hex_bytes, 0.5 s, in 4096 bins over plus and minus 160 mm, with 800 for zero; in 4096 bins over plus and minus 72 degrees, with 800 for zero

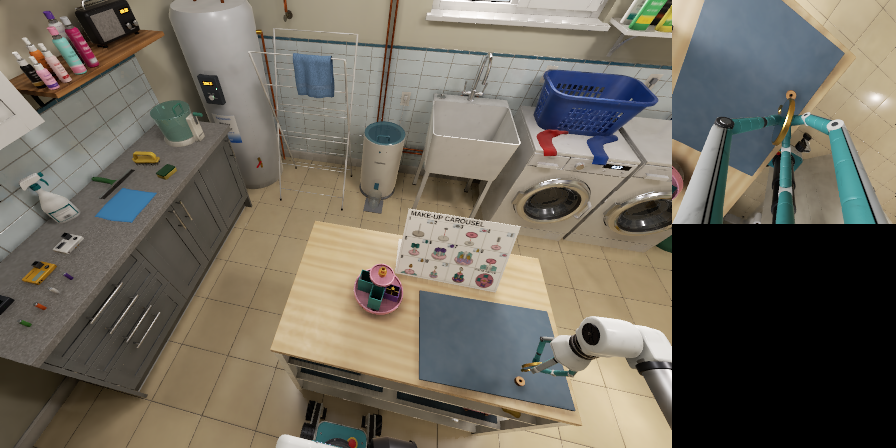R 599 938 200, 0 100 0, -13 0 -99, 1, tips 0 -10 197, 5 4 198, -2 5 198. Base. Camera 1110, -1 78 63, 100 1 0

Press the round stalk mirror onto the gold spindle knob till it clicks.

35152B6187F680D666982800800800800800800800800800800800800
